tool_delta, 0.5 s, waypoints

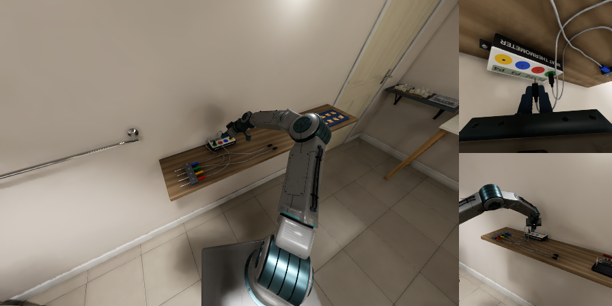R -35 588 753, -63 71 33, -43 3 -90, 11. Base. Camera 686, 0 70 71, 100 0 0

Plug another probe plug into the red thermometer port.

R502507523500495504489 B500500500
